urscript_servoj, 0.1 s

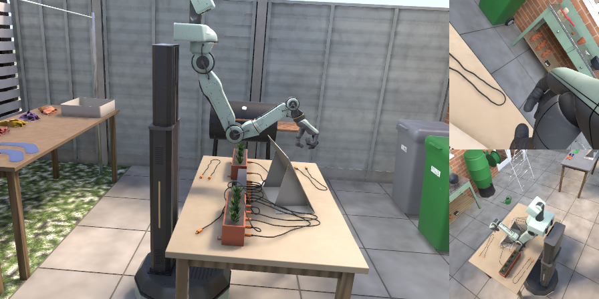R joints -3 21 106 -5 -96 -14, 650 18 230, -9 -22 -97, 97 19 -13, 13, tips 23 34 128, 24 79 131, 8 53 90, -13 48 80. Torso joints 749. Base. Camera 342 -1944 803, -6 95 -30, 100 8 5
servoj([-0.0569, 0.3637, 1.8569, -0.0936, -1.6802, -0.2490])
rq_move(227)
set_thumb([0.023, 0.034, 0.128])
set_index([0.024, 0.079, 0.131])
set_middle([0.008, 0.053, 0.090])
set_ring([-0.013, 0.048, 0.080])
set_torso([0.749])
set_base([0.000, 0.000, 0.0000])

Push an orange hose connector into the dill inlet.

servoj([-0.1483, 0.3622, 1.7967, -0.1064, -1.6078, -0.1227])
rq_move(226)
set_index([0.023, 0.079, 0.131])
set_ring([-0.013, 0.049, 0.080])
set_base([0.000, 0.000, 0.0001])
